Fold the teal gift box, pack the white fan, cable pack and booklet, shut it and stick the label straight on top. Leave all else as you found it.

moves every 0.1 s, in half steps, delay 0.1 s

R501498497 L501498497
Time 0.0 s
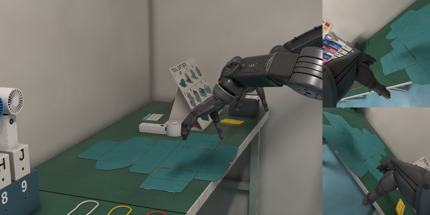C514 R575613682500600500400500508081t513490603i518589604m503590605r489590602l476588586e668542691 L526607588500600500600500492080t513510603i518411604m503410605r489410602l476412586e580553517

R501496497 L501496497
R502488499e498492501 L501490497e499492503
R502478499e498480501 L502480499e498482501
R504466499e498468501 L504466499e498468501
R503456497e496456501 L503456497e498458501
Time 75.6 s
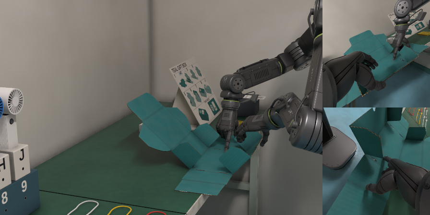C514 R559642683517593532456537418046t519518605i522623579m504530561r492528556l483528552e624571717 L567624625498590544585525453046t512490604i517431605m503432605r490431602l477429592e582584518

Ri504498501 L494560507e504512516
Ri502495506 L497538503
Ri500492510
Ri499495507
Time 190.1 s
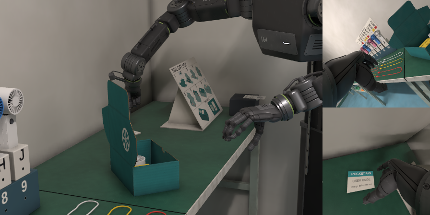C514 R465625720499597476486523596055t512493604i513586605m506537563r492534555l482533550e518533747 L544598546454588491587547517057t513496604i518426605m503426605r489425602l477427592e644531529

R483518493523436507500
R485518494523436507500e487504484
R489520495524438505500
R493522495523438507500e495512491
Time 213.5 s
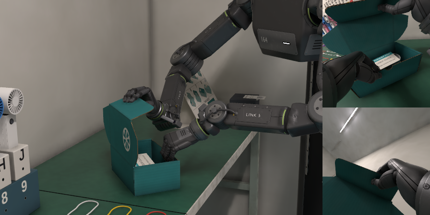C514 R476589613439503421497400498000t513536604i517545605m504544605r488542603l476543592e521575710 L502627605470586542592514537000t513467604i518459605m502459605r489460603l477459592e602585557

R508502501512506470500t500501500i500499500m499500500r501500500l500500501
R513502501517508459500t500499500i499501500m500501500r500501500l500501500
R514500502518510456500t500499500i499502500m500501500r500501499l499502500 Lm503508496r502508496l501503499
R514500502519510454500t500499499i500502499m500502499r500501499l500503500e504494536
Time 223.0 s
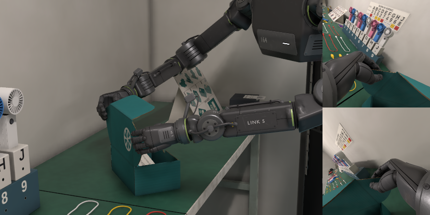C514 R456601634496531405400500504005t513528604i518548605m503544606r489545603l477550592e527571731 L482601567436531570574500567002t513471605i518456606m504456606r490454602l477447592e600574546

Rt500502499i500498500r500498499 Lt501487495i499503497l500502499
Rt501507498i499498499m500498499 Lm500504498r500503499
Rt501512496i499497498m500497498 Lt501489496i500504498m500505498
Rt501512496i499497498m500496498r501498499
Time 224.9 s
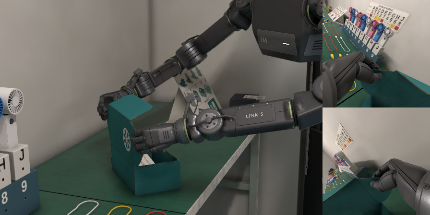C514 R456601634496531405400500504000t513531604i518542604m504542605r490544603l477551592e527572731 L481601567436531570574500568000t513468604i518457604m503456605r489455602l477449591e599571544

R521498502500526500500 L520498515502470501500e534560544
R528498501500532500500 L525498519500460500500e541580569
R530500501500536500500 L528500522501452503500e540588588
R530500500500540500500 L528500522499450502500e534588601
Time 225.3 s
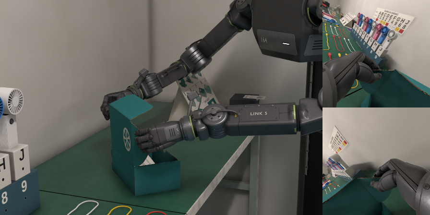C514 R458601634483531407402500518000t513532604i518543604m504542605r490544603l477551592e531576731 L484600569426532559562500578000t513467604i518457605m503456605r489455602l477449591e604578549

R532500496500542500500 L525500523501448503500e525582612
R534500490498546499500 L522500526502448501500
R535500484498548499500 L518500531502448501500
R537498478498550499500 L513500536500448500500e491552626
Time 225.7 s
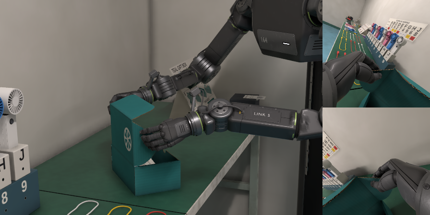C514 R462601634462531413408500540000t513532604i518543604m504542605r490543602l477551592e538584727 L487600572412531537539501592000t513467604i518457605m503456605r489455602l477449591e609591564

R536498470500552500500 L510500545500448500500e478538616
R539500458500550500500 L501502555502448501500e462524603
R545504460499540502500 L507506557502460501500e469514580
R550514477 L523516549e499510549
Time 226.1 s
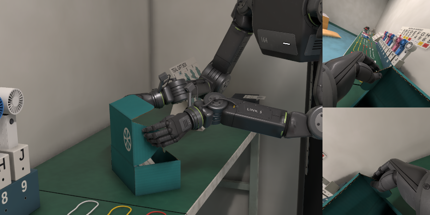C514 R467601630441532426422500563000t513532604i518543604m504542605r490542602l477551592e547593715 L488601578406531511512500599000t513467604i518456605m503457605r489456601l477449591e606598582

R555526499498506499500 L539528538500494500500t499490497
R556538510498492499500t500509498 L548538531500508500500
R552548515498486499500i500496499m500491496 L548548524501514498500
R548554515500484500500 L545556521501516498500
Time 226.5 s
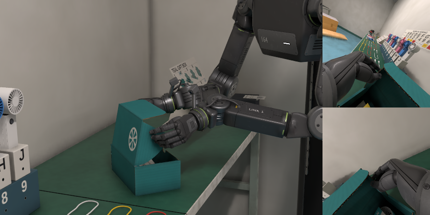C514 R474604631436531429425500567001t513532604i518545605m504545606r490541602l477551592e553596711 L494604583405530506507501600001t512467604i518453606m503454606r489456601l477449591e608599588

R542560513t501509497i499494498 L540562519502514496500e550504503
R536564513501490498500 L534566516e543504511
R529556510e533506509 L527558513e530504510
hold
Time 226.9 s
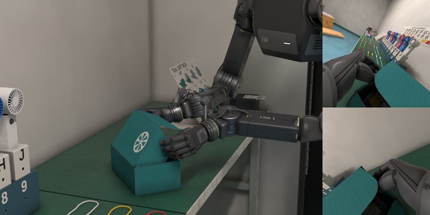C514 R481613633440531426422499562002t512531604i518545605m504545607r490541602l477551592e558596716 L500613585405530512513501599001t511467604i518453606m503454606r489456601l477449591e617600588

L508522508
Lt503490496m501507496
hold
R503502497
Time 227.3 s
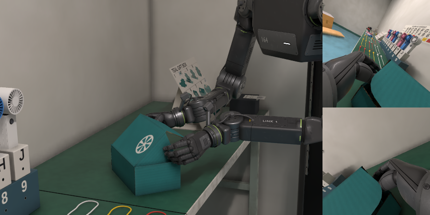C514 R482616634441531425421500562002t512530604i518545605m504544606r490541602l477551592e561597717 L502616586406530512513501599001t511468604i518453606m503454606r489456601l477449591e619600589

hold
Rt503511496
Rt502505499i500497500m500495498 Lt501495499i499504499m500503499
R503502497500500500500t499500500i500499500m500499500 L501502503501500498500t499500500i500501500m500500501
R503502497500502500500t500499500i500501500m500501500r500501500l500501500 Lt500501500i500499500m500499500r500499500l500499500
Rt500499500i500502500m500502500r500502500l500502500 L501502503500498500500t500501500i500498500m500498500r500498500l500498500
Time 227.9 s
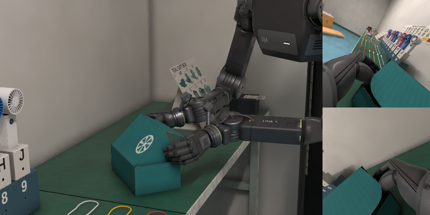C514 R482617634441531425421500562003t512529605i518545605m504544607r490541602l477551592e562597717 L502616586406531512513501599002t512469604i518453606m504454606r489456601l477449591e619600589

R503500499501504498500t500499500i500503500m500503500r500503500l500503500 L499502502500498500500t500502499m500497499r500497500l500497500
Rt500497500i500503500m500504500r500504500l500504500 L502500501500496500500t500503500i500497500m500497500r500496500l500496500
R508494508t500492499i500509499m500512499r500513500l500508500 L512496498t500508500i500491499m500491500r500492500l500491500
R519486521500502500500t501492500i500513499m500512499r500511500l500509500 L529486497t501509501i500488499m500490500r500491500l500491500
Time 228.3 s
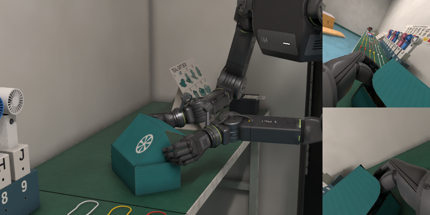C514 R482617634440531427423500563008t512527605i518549605m504547607r490544602l477554592e562598716 L502617586405531511512501599007t512471604i518450606m504451605r489453601l477446591e619600590

R532478537t501495500r500509500l500505500 L548478494t501507500i500492499r500490501l500495500
R542470550i500504500r500506501l500501500 L566470492i500498500
R539472546i500499501m499501500l500499500 L561472493
R526480530 L541480495
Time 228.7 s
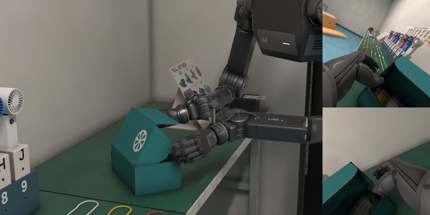C514 R486614638439532427423500564027t513520605i518561604m504559606r490557602l477562592e565597721 L508614585405531510511500599026t512479604i518440605m504442605r489442602l477439591e625600589

hold
hold
hold
hold
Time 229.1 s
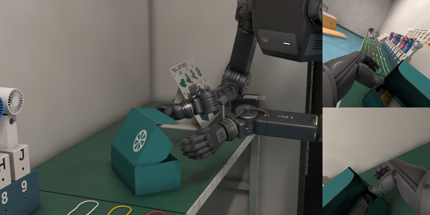C514 R489612642439531427423500564026t513520605i518559605m503559606r490559603l477561592e568596725 L513612585405531510511500599026t513480604i518441605m504442605r489441602l477439591e629599588

hold
hold
R500486506516484502500t500497500i500502500m500502500r500503500l500502500e471480534 L513494495500506500500
R497472512533466505500t500492500i500508500m500508500r500508500l500507500e445460566 L523490486500512500500
R496460516545452506500t500487500i500513500m500513500r500511500l500513500e425440588 L532486481500518500500
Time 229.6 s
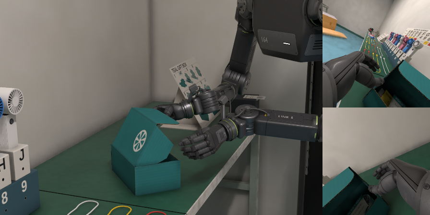C514 R489612642440532427422499563027t513520605i518559605m503560606r490559603l477561592e567595726 L513612584406531511511500599026t513480604i518441605m504442605r489441602l477439591e630599587

R497456518550446505500t500486500i500514500m500514500r500513500l500512500e415426591 L537486478500520500500
R498454516552444506500t500490500r500510499e409412586 L538484477500520500500
R498452514552444506500 L538484477500520500500
R498450504552444511500l500502499 L534486480500518500500
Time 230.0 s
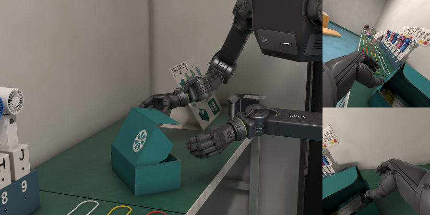C514 R489606645459550424409483537057t513505605i518574606m503574606r490574602l477576592e554585739 L518610581407531520521500598026t513480604i518441605m504442605r489441602l477439591e636596579

R500444489552446515500 L529488482500516500500
R503436460551448523500 L520490489
R508428434550450531500 L511494494500506500500
R510422413547452539500
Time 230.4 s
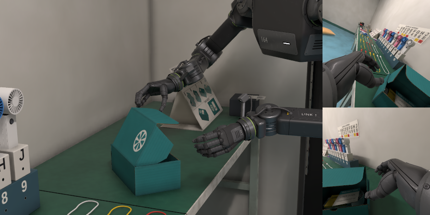C514 R489598643476569431405470503060t513503605i518575606m503576606r490576602l477575592e540572746 L523608579409531528530500595026t513480604i518441605m504442605r489441602l477439591e642591571

R511422401543452542500e413476432
R509446385542450541500
R506474375539450542500
R502502380533456535500
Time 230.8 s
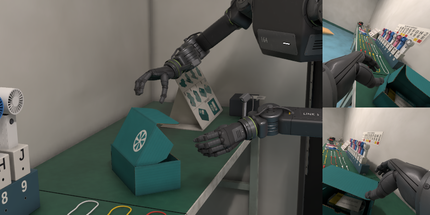C514 R490588629477579444417454469060t513503605i518575606m503576606r490576602l477575592e527568736 L523607578410531529531500595026t513480604i518441605m504442605r489441602l477439591e642590570

R501522399526464530500
R498538432517476518500
R494552461510486508500 L504500502
R491560481506494500500e501512477
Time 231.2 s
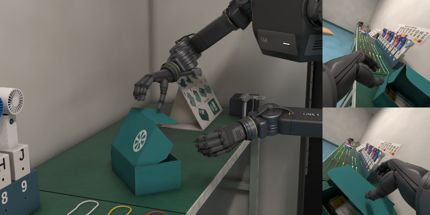C514 R490590612473584452435448445060t513503605i518575606m503576606r490576602l477575592e520569722 L523608578410531529531500595026t513480604i518441605m504442605r489441602l477439591e642590570

R487562490506498496500e501510481
R486560492507500494500e499508480
R486556492506500492500
R492550494505500493500
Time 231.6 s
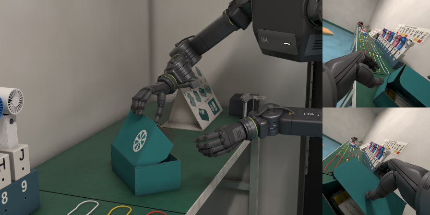C514 R488600610475586455436451441060t513503605i518575606m503576606r490576602l477575592e520571719 L523608578410531529531500595026t513480604i518441605m504442605r489441602l477439591e642590570

R500546500505500493500
R506542502505500493500t500499500
R509540504507502494500 L502498501
R507540503508502492500
